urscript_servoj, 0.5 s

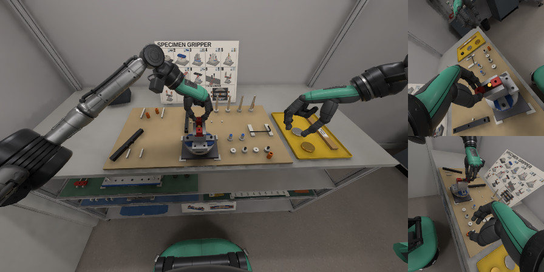R joints 56 92 -42 114 124 -67 -20, 405 -284 184, -24 24 -94, 71 70 0, 25, tips 15 26 124, 24 67 125, 6 67 126, -10 40 66, -21 39 60. L joints 73 26 -54 88 89 -79 -34, 514 -7 141, -2 -5 -100, -5 100 -5, 14, tips 15 -32 124, 24 -61 125, 6 -62 125, -10 -43 56, -22 -42 51. Torso joints 226. Base. Head -3 40. Camera 147 -5 455, 67 -4 -75, -5 -100 1
servoj([0.9793, 1.6015, -0.7263, 1.9906, 2.1700, -1.1718, -0.3476]) # right
rq_move(187) # right
set_thumb([0.015, 0.026, 0.124]) # right
set_index([0.024, 0.067, 0.125]) # right
set_middle([0.006, 0.067, 0.126]) # right
set_ring([-0.010, 0.040, 0.066]) # right
set_little([-0.021, 0.039, 0.060]) # right
servoj([1.2810, 0.4518, -0.9481, 1.5301, 1.5540, -1.3851, -0.6021]) # left
rq_move(217) # left
set_thumb([0.015, -0.032, 0.124]) # left
set_index([0.024, -0.061, 0.125]) # left
set_middle([0.006, -0.062, 0.125]) # left
set_ring([-0.010, -0.043, 0.056]) # left
set_little([-0.022, -0.042, 0.051]) # left
set_torso([0.226])
set_base([0.000, 0.000, 0.0000])
set_head([-0.0517, 0.6956])

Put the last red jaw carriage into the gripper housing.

rq_move(188) # right
set_thumb([0.014, 0.026, 0.124]) # right
set_middle([0.006, 0.066, 0.126]) # right
set_little([-0.022, 0.039, 0.059]) # right
servoj([1.2711, 0.4583, -0.9450, 1.5569, 1.5735, -1.4038, -0.6207]) # left
rq_move(254) # left
set_thumb([0.018, -0.056, 0.115]) # left
set_index([0.022, -0.049, 0.122]) # left
set_middle([0.005, -0.052, 0.121]) # left
set_ring([-0.010, -0.043, 0.055]) # left
set_little([-0.021, -0.042, 0.051]) # left
